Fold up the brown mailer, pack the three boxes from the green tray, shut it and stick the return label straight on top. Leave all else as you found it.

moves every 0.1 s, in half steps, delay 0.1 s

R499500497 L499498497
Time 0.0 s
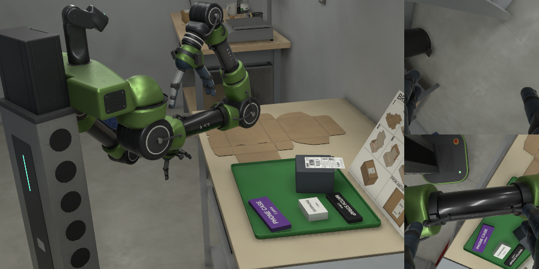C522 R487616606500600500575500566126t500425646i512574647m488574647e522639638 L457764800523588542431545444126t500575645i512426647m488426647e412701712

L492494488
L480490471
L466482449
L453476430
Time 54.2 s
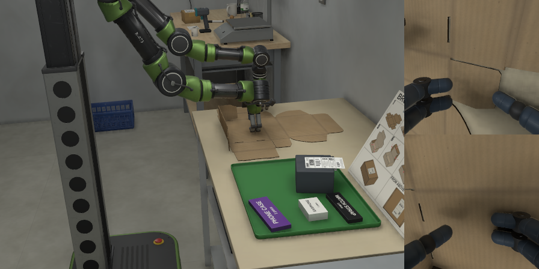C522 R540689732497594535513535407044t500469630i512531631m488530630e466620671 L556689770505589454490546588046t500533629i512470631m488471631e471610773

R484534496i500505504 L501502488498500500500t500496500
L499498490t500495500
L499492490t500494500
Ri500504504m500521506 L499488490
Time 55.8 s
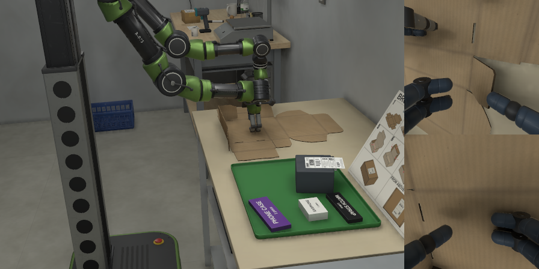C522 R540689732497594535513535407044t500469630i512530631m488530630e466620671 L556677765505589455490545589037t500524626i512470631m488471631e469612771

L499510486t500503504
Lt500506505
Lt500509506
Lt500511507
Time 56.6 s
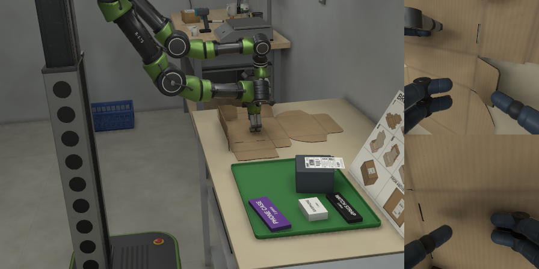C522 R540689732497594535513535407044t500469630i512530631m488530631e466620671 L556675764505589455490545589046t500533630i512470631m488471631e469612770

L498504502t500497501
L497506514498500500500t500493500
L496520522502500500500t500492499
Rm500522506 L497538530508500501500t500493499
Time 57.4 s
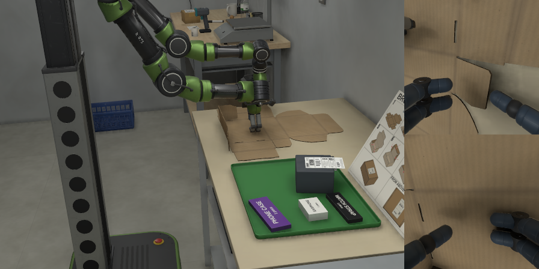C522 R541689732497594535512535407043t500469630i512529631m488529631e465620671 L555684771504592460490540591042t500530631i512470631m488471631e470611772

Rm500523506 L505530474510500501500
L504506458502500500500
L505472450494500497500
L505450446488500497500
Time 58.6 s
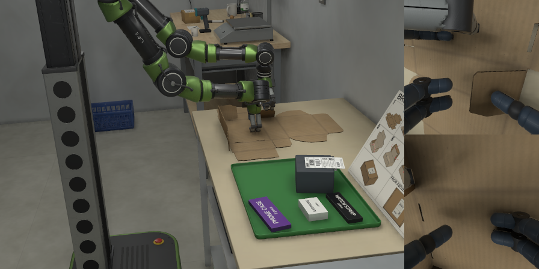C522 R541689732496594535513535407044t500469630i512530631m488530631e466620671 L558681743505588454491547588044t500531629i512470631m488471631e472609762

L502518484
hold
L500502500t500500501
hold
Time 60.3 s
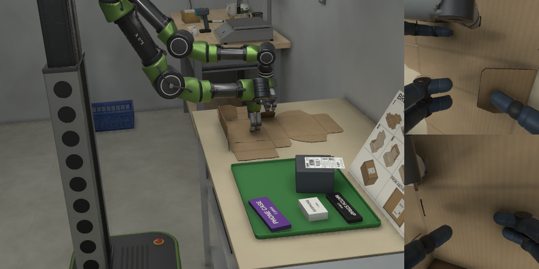C522 R540685729495594534512535407055t500469630i512534634m488549636e463622670 L559678743505589454490546588044t500531629i512470631m488471631e472609761

R549474394484502498500i500497498m500484496 L457432512505500494500t500499500
R555490389480502498500m500480495 L442460478505500490500
R557494387478500498500i500499499m500484496 L433488449503500486500
R557494387478500500500i500499499m500492497 L427506428501502486500
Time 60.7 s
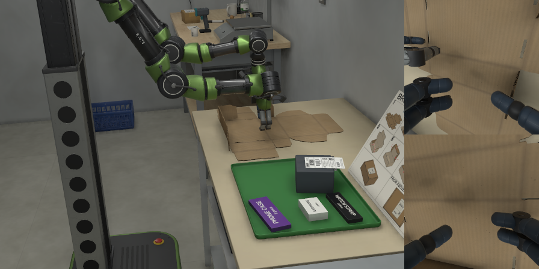C522 R550681710497597525511525404047t500469630i512531631m488535632e467620666 L552667743509590457492544590043t500531629i512470631m488471631e464616762

R555498387478500500500 L425514424501502486500
R553510393478502498500 L432532433501500488500
R548524402480502498500 L443554446501500490500
R531538435486502499500 L459578468499500494500
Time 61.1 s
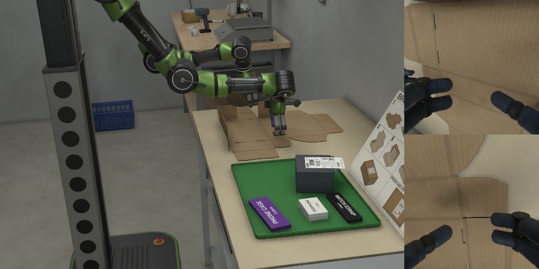C522 R560682690497599512511513401044t500469630i512530631m488530630e477615662 L539671731517589458496543590043t500531629i512470631m488471631e449623759

R515544467492500499500 L475588485
R501536492 L486580497
L492562501
L494534501
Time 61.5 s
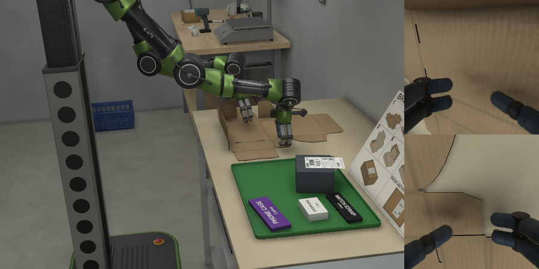C522 R563689683497600508511508401044t500469630i512530631m488530630e483610660 L535686727518589458497543590043t500531629i512470631m488471631e443626759

hold
hold
Lt500501501
hold
L498502500
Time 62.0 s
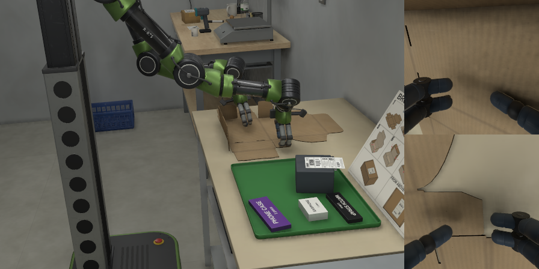C522 R563689683498600508511508401044t500469630i512530631m488530630e483610660 L535688728518589458497543590042t500530629i512470631m488471631e442626759

L498506500
L498512500t500502501
L498518500
L498522498t500503502
L498522498t500505503
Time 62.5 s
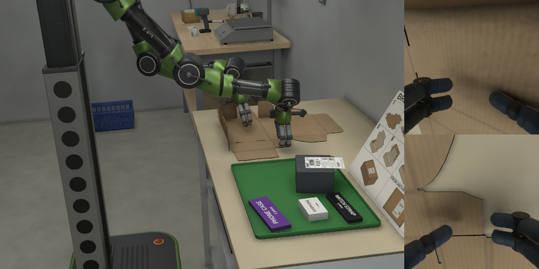C522 R563689683498600508511508401044t500469630i512530631m488530630e483610660 L535689728519589458497543590041t500528628i512470631m488471631e442626759

L498524496t500506504
L496524496t500508506
L497524494t500510507
L497524494t500512508
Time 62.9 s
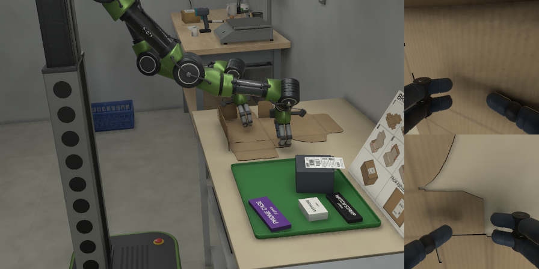C522 R563689684498600508511508401044t500469630i512530631m488530630e483610660 L535690729519589459497542591037t500525625i512470631m488471631e443625759

Lt500514508
Lt500516509
Lt500517509
Lt500519510
R502502500 Lt500520510
R506508501 L497528492t500521510
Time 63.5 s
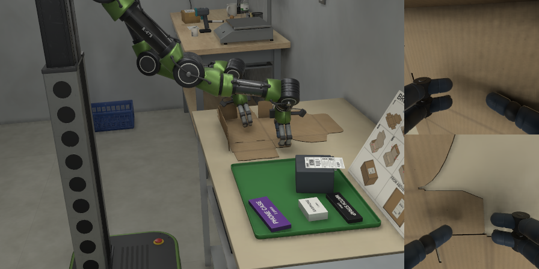C522 R563689683498600508511508401044t500469630i512530631m488530630e483610660 L535690729519589460497542591037t500525626i512470631m488471631e443625759

R510514503 L497530494
R512520503502502498500 Lt500521509
R512522505 L497530494
R507516509 Lt500522508
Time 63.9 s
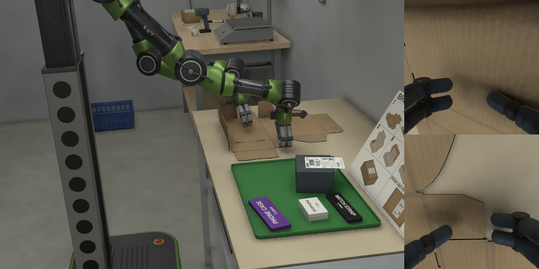C522 R564691684498600508511508401044t500469630i512530631m488530630e486608660 L535690728519590460497541591038t500526627i512470631m488471631e443625759

R503510514
R500504516 Lt500523508
R499504514
R499504512 Lt500523508
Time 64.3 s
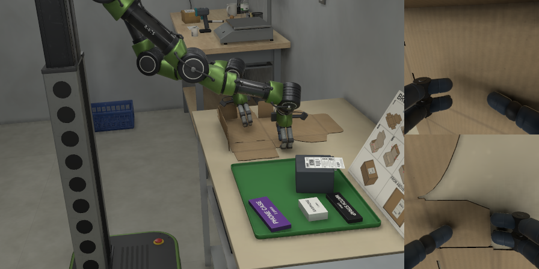C522 R564692686499600508510509401044t500469630i512530630m488530630e487606661 L535690728519590460497541591039t500526627i512470631m488471631e443625759

R499502510 L498530496
R499496508500500498500m500498501 Lt500523508
R499490508502500496500
R499484506512498497500i500497500m500496500
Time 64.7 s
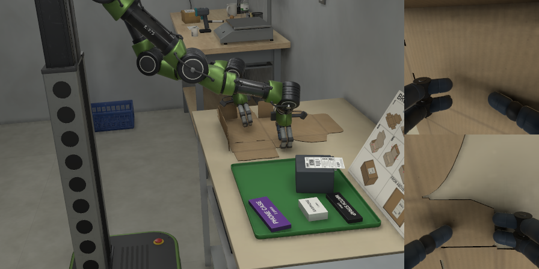C522 R564692687499600508510508401046t500469630i512532631m488532631e487607661 L535690728519590460497541591040t500527627i512470631m488471631e443625759

R500478504524498498500i500496500 L496528496t500523508
R500476504536498498500i500495499m500494499
R499474506542498498500i500494499
R499472508546498499500i500494498m500493498 Lt500523507
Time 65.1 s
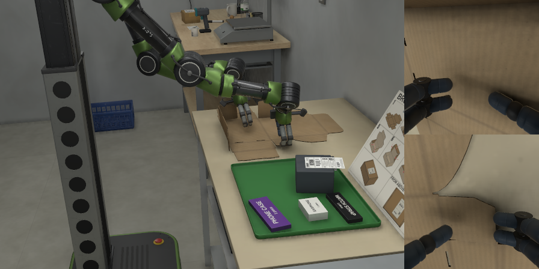C522 R564688687501598520511520403047t500469630i512533632m488533632e485609659 L535689728519590460496541591040t500528627i512470631m488471631e443625759

R499470510546498499500i500493498
R499470514546498501500i500492498m500492498
R498472518544496502500i500492498m500491498
R498476524534498503500i500492498
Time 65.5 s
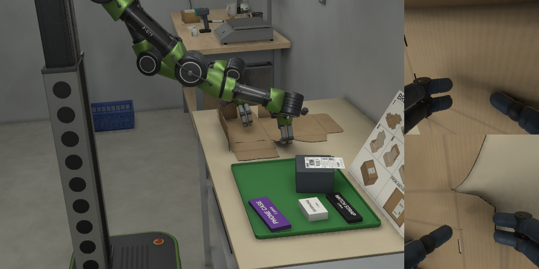C522 R564682687502589546512545412046t500469630i512532631m488532630e487606653 L535689728519590460497541591042t500530627i512470631m488471631e443625759

R495480528520498502500m500492499 Lt500520508
R494490523m500494501
hold
Ri500501502m500500504 Lt500520508
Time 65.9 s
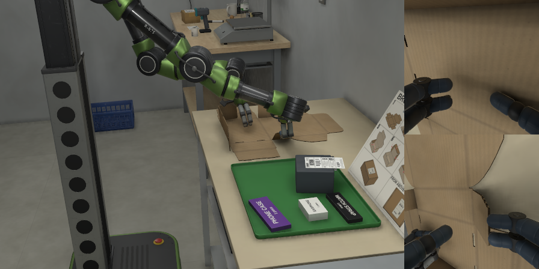C522 R564677690501582558513557419039t500469630i512525628m488525627e490603652 L535689728519590460497541591042t500529627i512470631m488471631e443625759

Ri500503502m500502504 Lt500520508
Ri500505503m500504505
Ri500506503m500505506
Ri500506503m500506506
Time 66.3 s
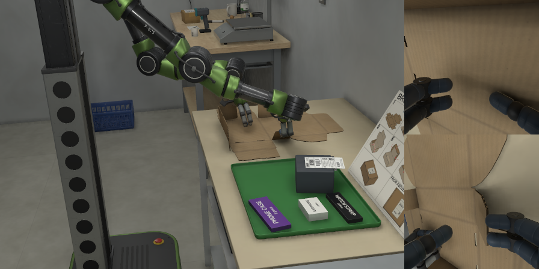C522 R564677690500581558513558419038t500469630i512524628m488524627e490603652 L535689728519590460497541591041t500529627i512470631m488471631e443625759

Ri500506503m500505506 Lt500519508
Ri500505502m500505505
R497510510500500500500i500504502m500503505
R498506498490502499500
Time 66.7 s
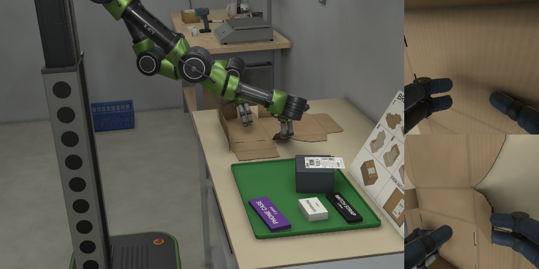C522 R564677690500582558513557419044t500469630i512530631m488530630e490603652 L535689728519590460497541591041t500529628i512470631m488471631e443625759

R502508484478502502500
R507524473463502504500i500499499
R515540467455502508500i500498499m500498500 L496530498
R517556474451502507500m500498497
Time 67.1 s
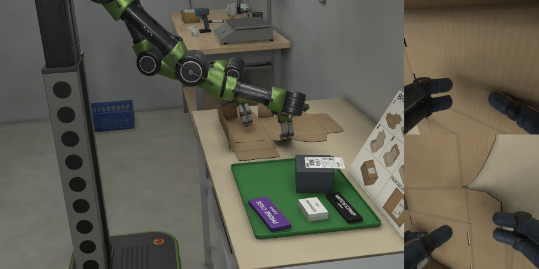C522 R564679687500588548512547413046t500469630i512532632m488532634e487606653 L535689728519590460497541591040t500528628i512470631m488471631e443625759

R515558493455502504500i500498499m500498497 Lt500521507
R510552521466502501500
R506532545474500495500 Lt500522507
R502504557479500488500m500500499
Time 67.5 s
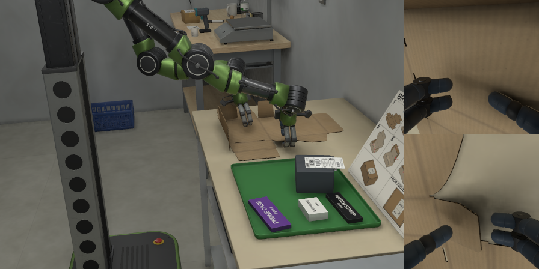C522 R567689685497597523510523403044t500469630i512530631m488530631e492602657 L535689728519590460496541591040t500528627i512470631m488471631e443625759

R498480560480500482500
R494464562480502478500
R494458558480502478500
R495468550484502482500 L496528498t500522507
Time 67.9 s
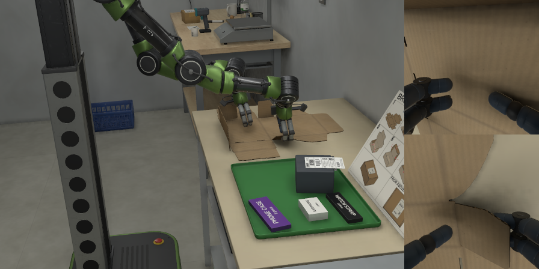C522 R567687695507599510511509401044t500469630i512530631m488530630e483610664 L535689728519590460496541591041t500528628i512470631m488471631e443625759

R496482538489502489500
R500494522
hold
R502500502
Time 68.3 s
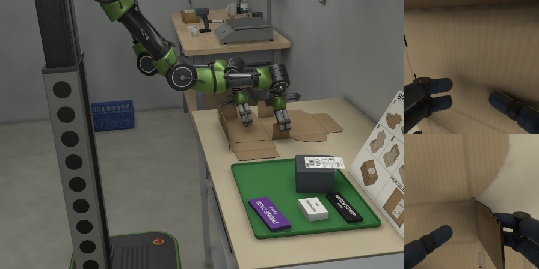C522 R566682702515599502510500401044t500469630i512531631m488530630e476615668 L535689728519590460497541591041t500528628i512470631m488471631e443625759

hold
Rm500499500
Ri500498499 Lt500522507
hold
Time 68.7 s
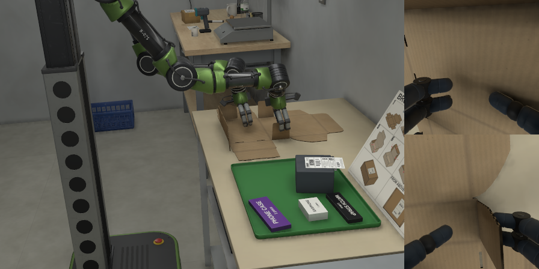C522 R566682702515599502510500401044t500469630i512530631m488530630e476615668 L535689728519590460497541591041t500528628i512470631m488471631e443625759

R504504500
hold
R504504500i500499500
hold
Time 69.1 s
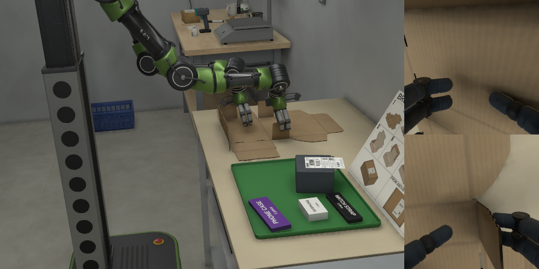C522 R566682702515599502510500401044t500469630i512530630m488530630e476614668 L535689728519590460497541591041t500528628i512470631m488471631e443625759

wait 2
R502502500t500505499i500500501m500495500
R502502498
R502502496t500505500m500500501
R501502494t500505500m500502500
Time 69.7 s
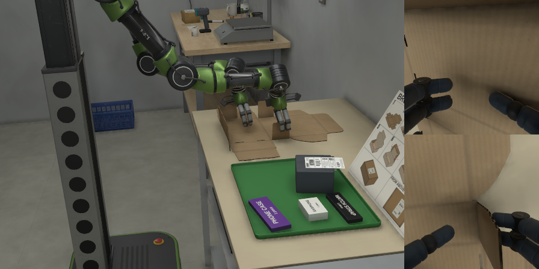C522 R567683702515599502510500401039t500472629i512530631m488527631e477614668 L535689728519590460497541591041t500528628i512470631m488471631e443625759

Rt500505500i500500499
R500502496t500505500 Lt500523507
R502500496t500505500
R503500494t500505500
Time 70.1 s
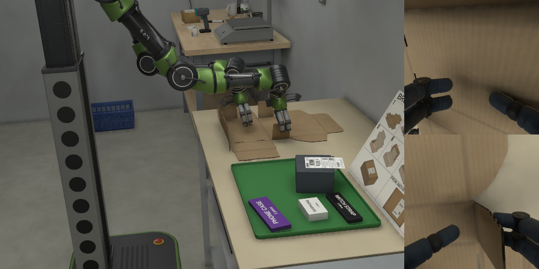C522 R567683701515599502511500401035t500478629i512530631m488529631e476614668 L535689728519590460497541591041t500528628i512470631m488471631e443625759

R503500494t500505500
Rt500505500
R500502496t500505500
R502502496t500505500
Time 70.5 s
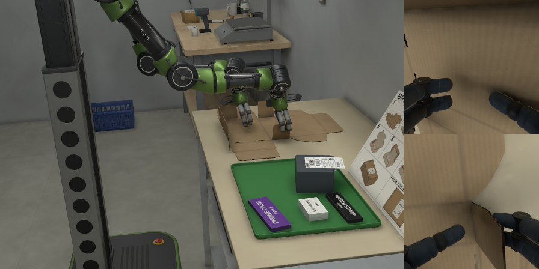C522 R567683700515599502510500401029t500484629i512530630m488529631e477614667 L535689728519590460497541591041t500529628i512470631m488471631e443625759

R502502496t500505500
R502500496500500498500t500505500
Rt500505500
Rt500503500
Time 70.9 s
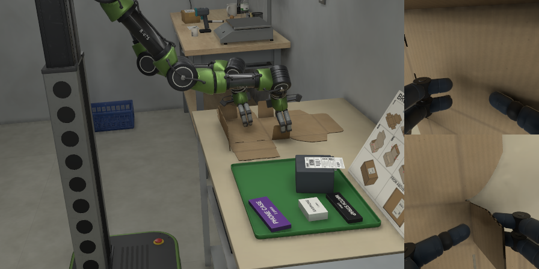C522 R567683699515599502510500401022t500490629i512530630m488529631e476614667 L535689728519590460497541591041t500529628i512470631m488471631e443625759

Rt500502498i500497499m500497499
Rt500505495i500493498m500492498
Rt500510491i500489496m500489496
Ri500490496m500490496
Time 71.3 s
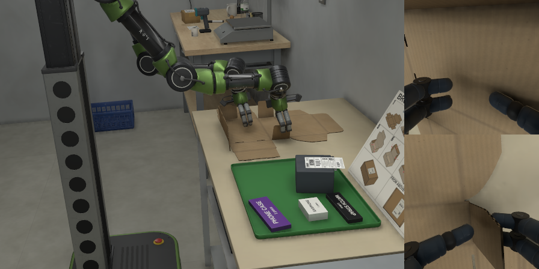C522 R567683699516599502510500401016t500495627i512528630m488527630e476615667 L535689728519590460497541591041t500529628i512470631m488471631e443625759

Rt500508496i500491498m500491497
Rt500505499i500493499m500493498
Rt500505500m500494499
Rt500505499i500494498m500493498
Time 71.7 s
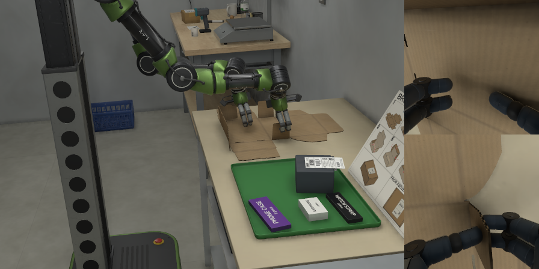C522 R567683699516599502510500401000t500503622i512519627m488518627e476615667 L535689728519590460497541591041t500529628i512470631m488471631e443625759

Rt500506498i500493498m500492498
R500502500i500492497
R494498499t500506497i500491497m500491497
R486494499498500500500t500507496
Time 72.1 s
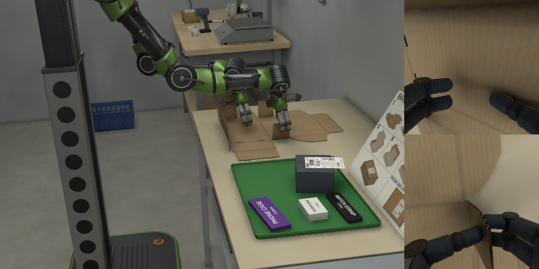C522 R567682699516599502510500401000t500504623i512519629m488518629e476615667 L535689728519590460497541591041t500529628i512470631m488471631e443625759

R474488497498500498500m500490496
R462486496498500496500
R454486495501500492500
R450490495501500492500t500508494i500491496m500489493
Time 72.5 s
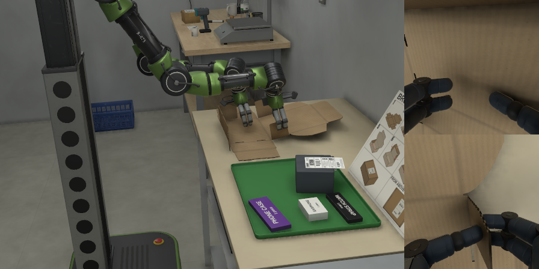C522 R563680698519598501511499401000t500504624i512518629m488518631e471618666 L535689728519590460496541591041t500529628i512470631m488471631e443625759

R448496495501500490500
R446502497501502488500
R448508501506510482500
R449514505510522481500i500492498m500488493
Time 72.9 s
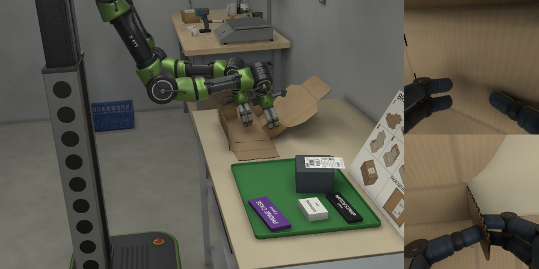C522 R555678697527596502510500401000t500504624i512518628m488519631e459624664 L535689728519590460496541591041t500529628i512470631m488471631e443625759

R455518508514532481500
R463520512516540483500
R472520515519544488500i500494499m500486491
R478522518521546490500
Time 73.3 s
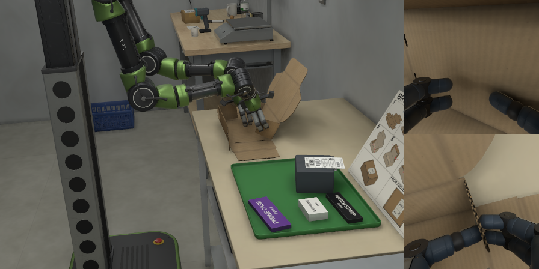C522 R549679699539592504492507401000t500504624i512517628m488521632e443629662 L535689728519590460497541591041t500529628i512470631m488471631e443625759

R482522516523546492500
R484524517523544494500m500482490
R488522515520536496500
R493518513518528498500
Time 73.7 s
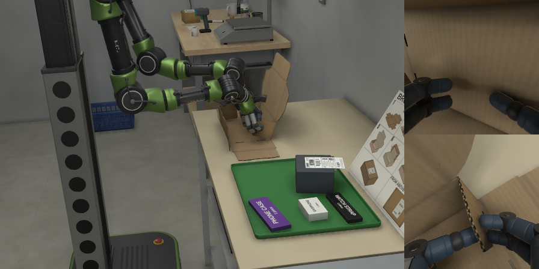C522 R546681702545589503467520408000t500503625i512517629m488524632e433630661 L535689728519590460497541591041t500529628i512470631m488471631e443625759

hold
R498512504i500495499m500480489
hold
hold
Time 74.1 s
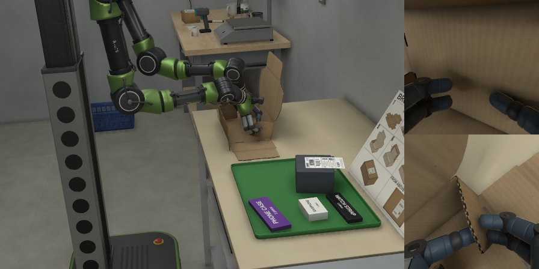C522 R546682703547588503460525412001t500502625i512517629m488524632e431631660 L535689728519590460497541591041t500529628i512470631m488471631e443625759

hold
R500516500
R500526500504502502500
R500538500t500510492i500496500m500480488
R500544498
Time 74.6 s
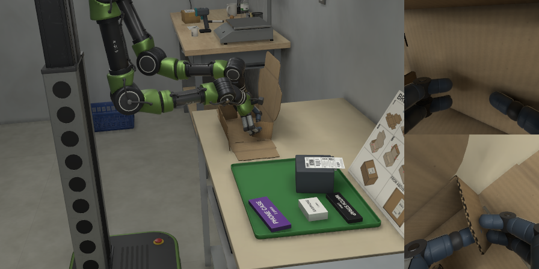C522 R545683703547588503459525412001t500502625i512517629m488524632e431631660 L535689728519589460497542591041t500529628i512470631m488471631e443625759

R504540498
R504540496t500509496i500492496m500485495 L496532498
R504544496
R502544496
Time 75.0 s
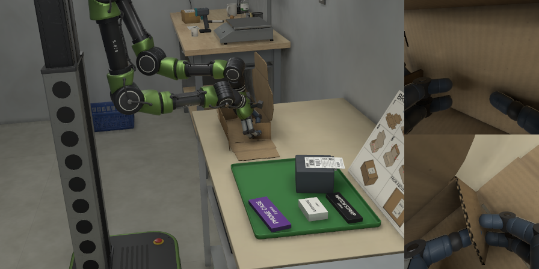C522 R545687704547588503459525412000t500502625i512516629m488522628e431631661 L535689728520589460497542591042t500529628i512470631m488471631e444625759

R502534498t500511492
R502530498
R502534498
R500536498
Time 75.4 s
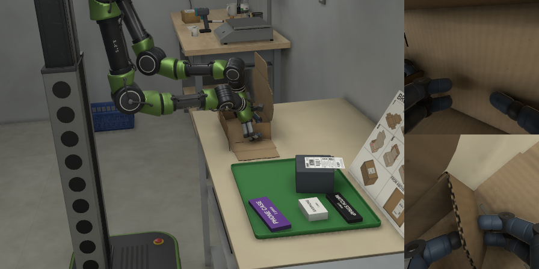C522 R545689703547588503459525412000t500501627i512515627m488520628e432631661 L535689728520589460497541591042t500529628i512470631m488471631e444625759

R500538498
R500540498
R500540498
R500540498 L498534500
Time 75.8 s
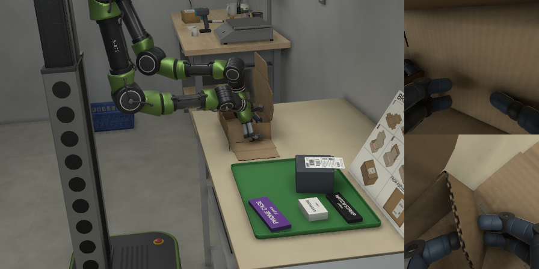C522 R545690703547588503459525412000t500500626i512515627m488520628e432630661 L535689728520589460497542591042t500530628i512470631m488471631e444625759

hold
hold
L502492498
R500540498 L500472498
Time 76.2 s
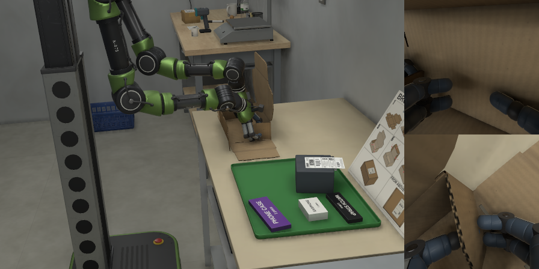C522 R545690703546589502458524412000t500500626i512515627m488519627e433630661 L535689728520589460497542591042t500530628i512470631m488471631e444625759

L500432500t500519505
L501400508t500509501
L498394540498500502500t500491497
L490420579499500506500t500485495
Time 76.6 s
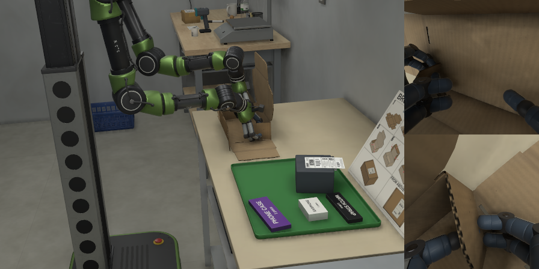C522 R545690703546589502458523412000t500500626i512515627m488519627e432631661 L535675728519589458497543590060t500547635i512470631m488471631e443626759

L484456615499502510500t500486496
L480480635499502512500t500491497
L480492643501500512500
L480500643501500512500
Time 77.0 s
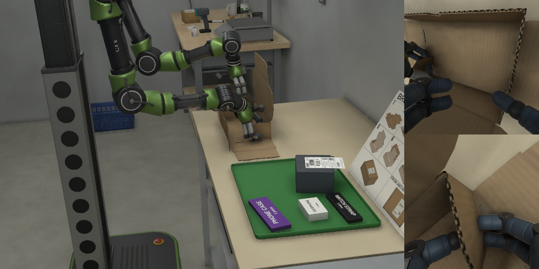C522 R545690703546589502458523412000t500500626i512515627m488519627e432631661 L531667749514589457495544590044t500532630i512470631m488471631e441626764

L484516639501500512500
L491536634499500512500
L499560629497500512500
L504574619495500510500
